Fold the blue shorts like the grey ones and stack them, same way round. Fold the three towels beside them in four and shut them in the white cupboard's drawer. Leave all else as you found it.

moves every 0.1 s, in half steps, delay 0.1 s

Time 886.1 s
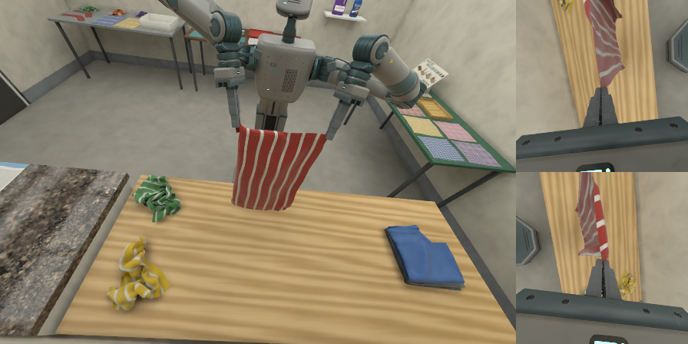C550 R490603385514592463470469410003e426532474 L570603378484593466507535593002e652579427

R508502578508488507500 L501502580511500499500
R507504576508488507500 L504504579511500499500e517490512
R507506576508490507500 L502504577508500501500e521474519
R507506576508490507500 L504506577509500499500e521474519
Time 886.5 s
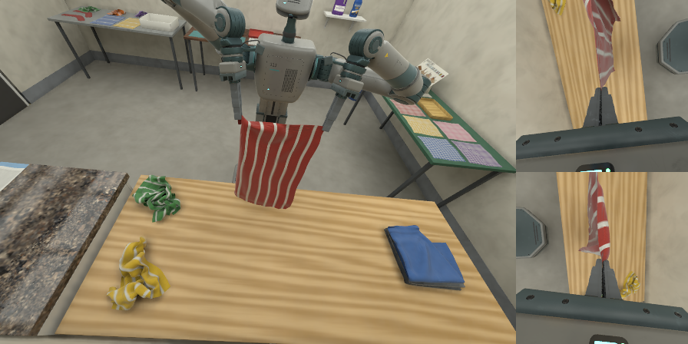C550 R492603396513594468477471407003e423531479 L570603390484594470507531595002e655576430

R506506578509490505500 L504506577511500499500e518480516
R507506576509490505500 L506508578511500499500
R506510573510492503500 L505512575511500499500
R506516571510496501500 L504516573511500499500
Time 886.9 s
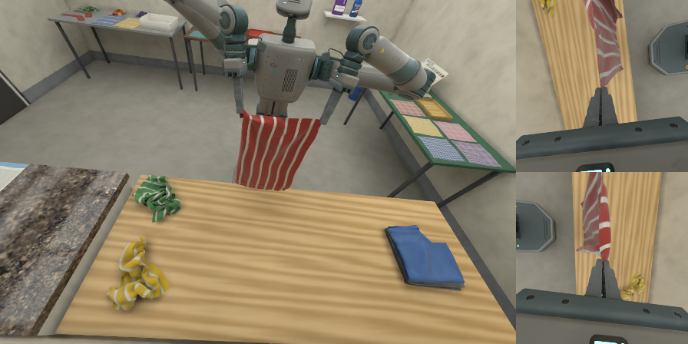C550 R493604407512595472482474405003e421530483 L571604401484595474507527596002e658572433

R504522571511498499500 L506522571511500499500
R504528573511500499500 L506526571511500499500
R504532573511500499500 L506532571511500499500
R506536571511500499500 L506536571511500499500
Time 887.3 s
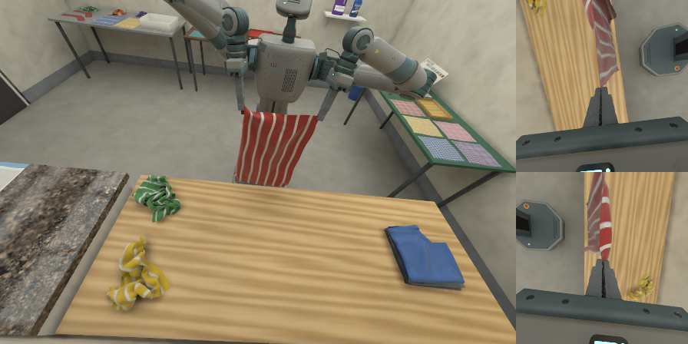C550 R493608419512597478484480403003e419530486 L572608413485597480507522597002e661573434

R506538565511500499500e494502506 L506538567511500499500
R506538559509500499500 L504538560511500499500
R503532549508500501500 L503532549
R502524539 L504526539506500500500
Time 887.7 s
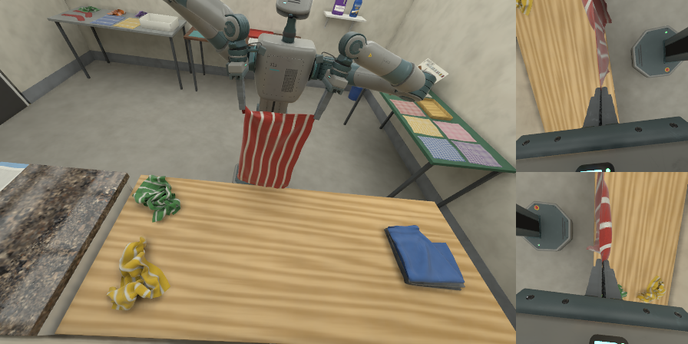C550 R494614429513598483484485403003e417530488 L572614423485598485507517598002e663575435

R501516528504500499500 L502516526
hold
hold
L501500504
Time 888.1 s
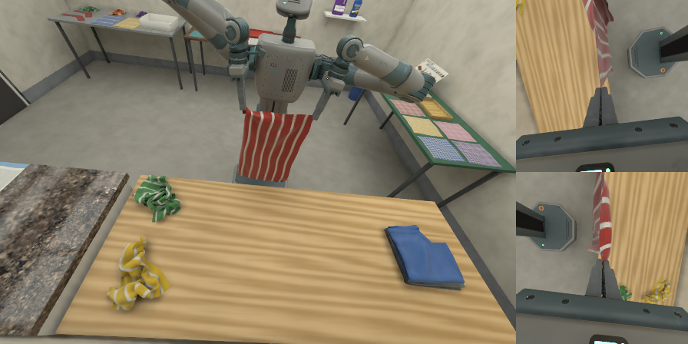C550 R495617433513598485484487402003e417531488 L573617426485598487507515599002e664576435

hold
hold
hold
hold
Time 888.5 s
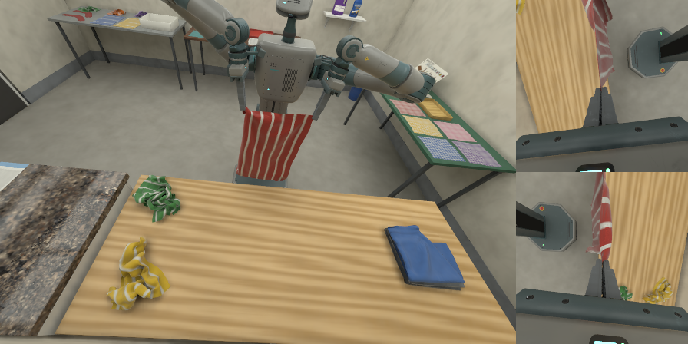C550 R495617433513598485484487402003e417531488 L573617427485598487507515599002e664576435

R501498503
R504498501
hold
L502498501
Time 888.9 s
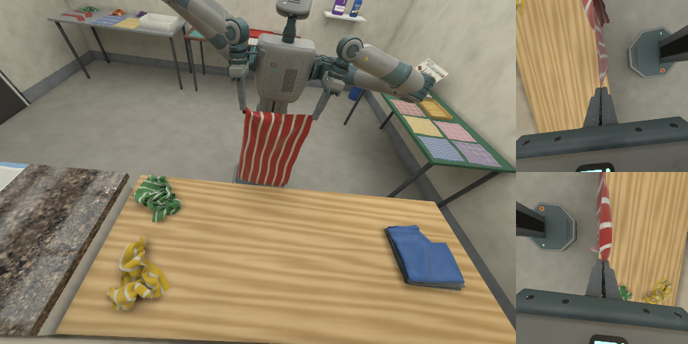C550 R495617433513598485484487402003e417531488 L573617427485598487507515599002e664576435

hold
L501498503
hold
hold
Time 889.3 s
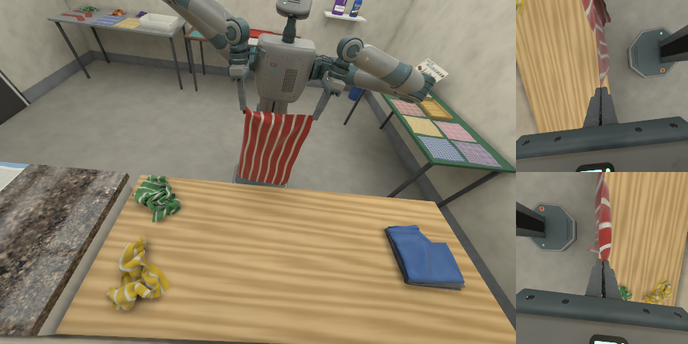C550 R495617432513598485484487402003e417530488 L573617426485598487507515599002e664577435

hold
hold
R499500502 L499500502
R499508502e502512494 L499508502e500508500
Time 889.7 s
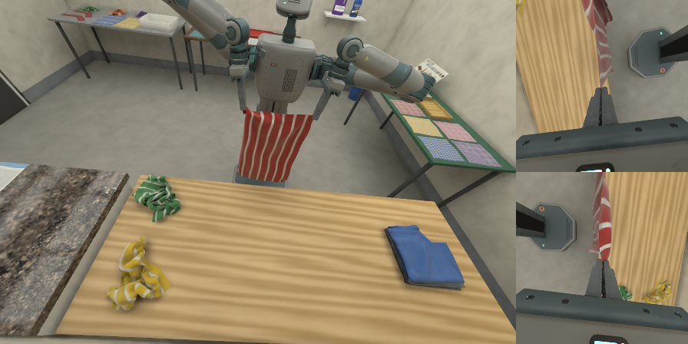C550 R495617432513598485484487402003e417530488 L573617426485598487507515599002e664576435

R499522502e502524494 L501522503e500522500
R501540503e502540494 L501538503e500538500
R501554503e502552492 L501554503e501554498
R501562503e502558492 L501562503e501562498
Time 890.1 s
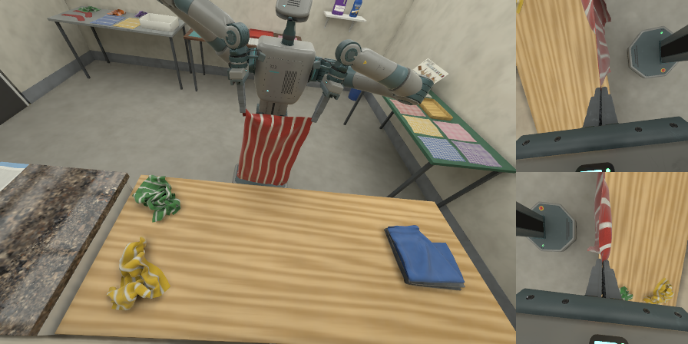C550 R495621432513598485484487402003e417533488 L573621426485598487507515599002e664579435

R499564502e502560492 L501564503e501564498
R499560502e502560494 L501560504e501562498
R499556504e502560494 L501556504e499560497
R501552504e501558496 L499552504e498556499
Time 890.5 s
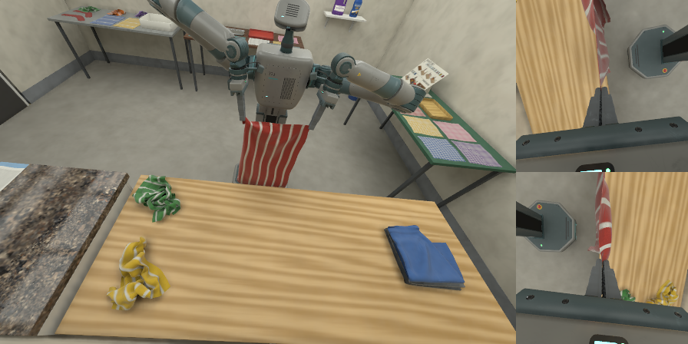C550 R495632432513598485484487402003e417542487 L573632426485598487507515599002e664588435

R501554504e501558496 L499554502e499558497
R501554503e501558496 L499554502e499558497
R499554502e501558496 L501554503e499560497
R499552502e501558496 L501554503e498558499
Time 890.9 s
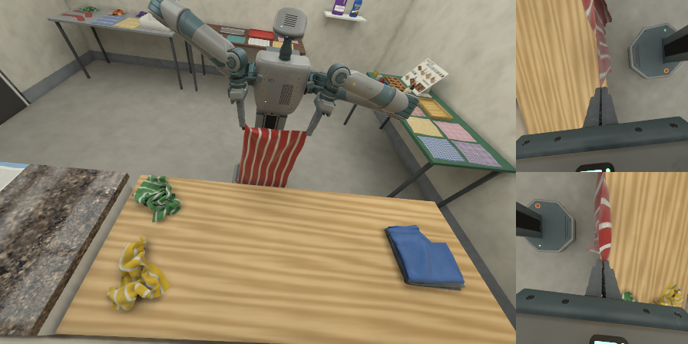C550 R495639433513598485484487402003e417551487 L573639426485598487507515599002e664597435

R499554502e501558496 L501554503e498558499
R501552503e501558496 L501554503e498558499
R501550503e503556497 L501550503e498556499
R501540503e502554501 L501540503e498550499
